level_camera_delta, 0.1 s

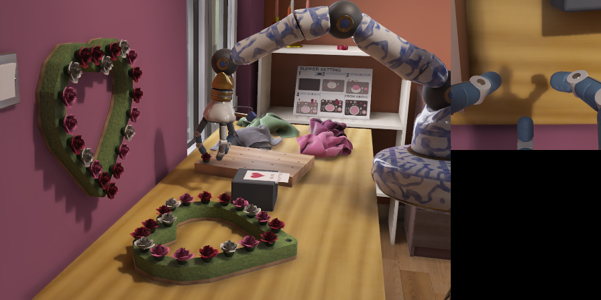R -21 422 1511, -9 100 2, -69 -4 -72, 55, tips 0 -35 147, 30 18 147, -31 17 147. Base. Camera 529, 0 27 96, 100 -1 0

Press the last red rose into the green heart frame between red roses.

R486500554500500500501t500501500i500500500m500500500 B500500500
